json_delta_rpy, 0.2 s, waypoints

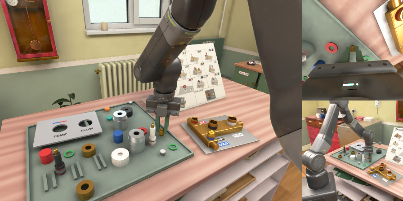R 502 217 37, 0 0 -100, -17 -98 0, 16. Base. Camera -36 252 418, 89 1 -45, 3 -100 3

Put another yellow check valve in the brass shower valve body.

{"arm": {"position": {"x": 1.2, "y": -1.9, "z": 15.2}, "grip": 0.00}, "base": {"forward": 0.4, "left": 0.0, "turn_left": 0.0}}
